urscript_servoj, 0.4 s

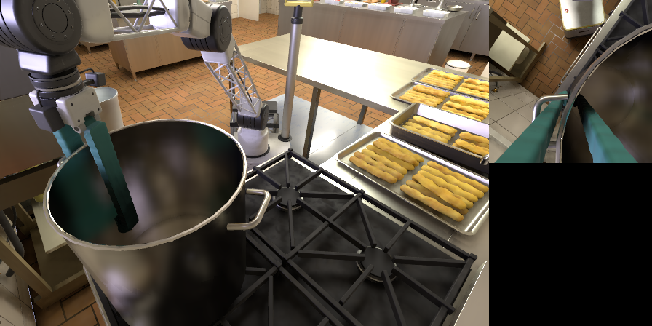R joints 15 37 45 -2 98 1, 993 -265 117, -1 -3 -100, 28 96 -3, 19. Torso joints 153. Camera 1361 60 589, -78 -7 -63, -8 100 -1
servoj([0.2640, 0.6526, 0.7843, -0.0293, 1.7029, 0.0136])
rq_move(229)
set_torso([0.153])

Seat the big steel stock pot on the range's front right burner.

servoj([0.2583, 0.6539, 0.7107, -0.0384, 1.7423, 0.0165])
rq_move(220)
